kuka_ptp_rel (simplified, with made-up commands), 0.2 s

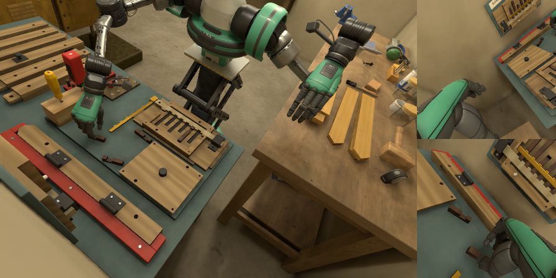R joints 78 30 -79 77 56 -55 32, 640 -79 870, 0 1 -100, 94 34 0, 11, tips 15 28 124, 15 66 125, 6 43 74, -10 40 66, -21 39 60. L joints -5 63 66 126 84 -111 12, 314 441 1141, 0 0 -100, -100 1 0, 96, tips 15 12 123, 21 -106 124, 4 -106 125, -13 -107 122, -28 -104 102. Torso joints 250. Base. Camera 907 410 1515, -61 -20 -77, -54 82 21

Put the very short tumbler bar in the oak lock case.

R: PTP_REL {A1 0.01, A2 -0.14, A3 -0.06, A4 -0.28, A5 -0.12, A6 -0.05, A7 0.00}
R: GRIP(11.6)
